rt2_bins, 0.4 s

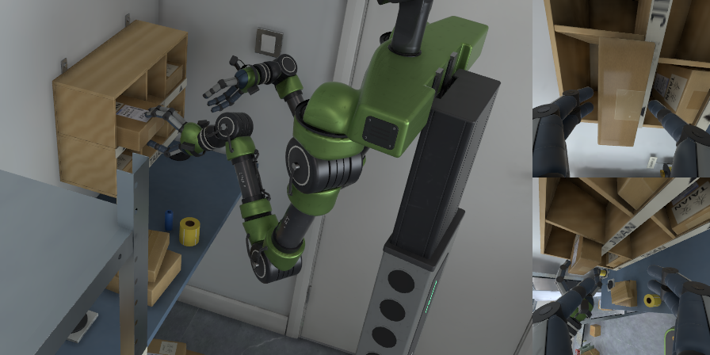R 582 -155 376, 55 68 -49, 17 -66 -73, 73, tips 0 -46 145, 12 44 146, -12 45 147. L 622 64 369, 98 20 0, 0 -1 -100, 76, tips 0 47 145, 12 -46 147, -12 -46 147. Base. Camera -300 1294 1320, 35 -74 -57, -86 -49 11

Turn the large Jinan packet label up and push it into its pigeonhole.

0 128 128 128 128 128 128 107 128 128 128 128 128 128 128 128 128 105 122 111 124 150 126 98 128 127 129 128 128 128 128 129 128 128 128 128
